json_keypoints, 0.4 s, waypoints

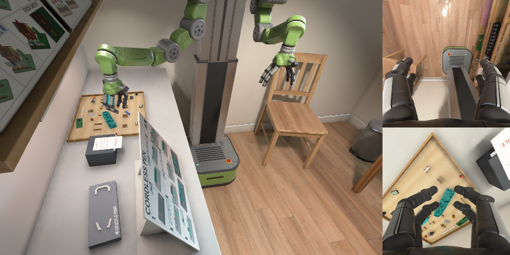R 304 -612 135, 1 1 -100, 77 -63 0, 31, tips 18 -24 147, 18 23 146, -18 23 146, -18 -23 146. L 349 172 258, 0 0 -100, 0 -100 0, 126, tips 18 74 147, 18 -74 147, -18 -74 147, -18 74 147. Base. Camera 1217 -458 734, -75 18 -63, 19 98 5
{"right": {"points": [303.5, -612.8, 255.4, 284.5, -595.5, 135.5, 324.1, -627.9, 135.4], "thumb": [18.4, -23.8, 146.6], "index": [18.4, 23.3, 146.3], "middle": [-18.4, 23.3, 146.3], "ring": [-18.4, -23.2, 146.3]}, "left": {"points": [348.7, 171.6, 378.3, 348.5, 98.5, 258.3, 348.6, 244.6, 258.3], "thumb": [18.4, 74.0, 146.6], "index": [18.4, -74.1, 146.5], "middle": [-18.4, -74.1, 146.5], "ring": [-18.4, 74.1, 146.5]}, "base": [0.0, 0.0, 0.000]}

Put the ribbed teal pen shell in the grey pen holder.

{"right": {"points": [218.5, -697.7, 222.6, 208.5, -674.9, 102.5, 230.1, -721.1, 102.8], "thumb": [18.4, -24.0, 146.7], "index": [18.4, 23.6, 146.4], "middle": [-18.4, 23.6, 146.4], "ring": [-18.4, -23.5, 146.4]}, "left": {"points": [348.4, 171.4, 378.4, 348.2, 98.3, 258.5, 348.2, 244.4, 258.4]}, "base": [0.1, 0.0, 0.000]}
